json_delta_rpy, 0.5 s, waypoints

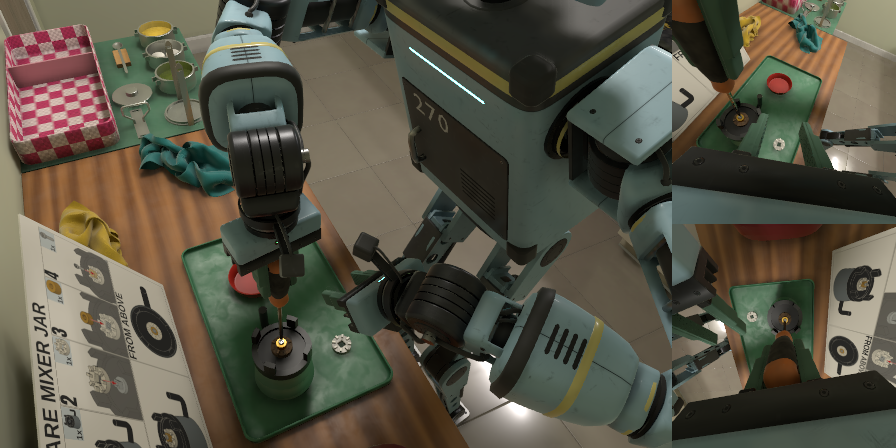R 480 104 257, 0 0 -100, 100 5 0, 29. L 388 132 210, 14 -75 -65, -99 -17 -1, 44. Base. Camera 638 496 821, -36 -57 -73, -86 52 2

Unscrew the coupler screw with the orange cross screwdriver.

{"right": {"position": {"x": 0.7, "y": 2.2, "z": 0.1}, "rotation": {"roll": 0.5, "pitch": 0.3, "yaw": -66.9}, "grip": 0.00}, "left": {"position": {"x": -0.1, "y": -0.3, "z": -0.2}}}
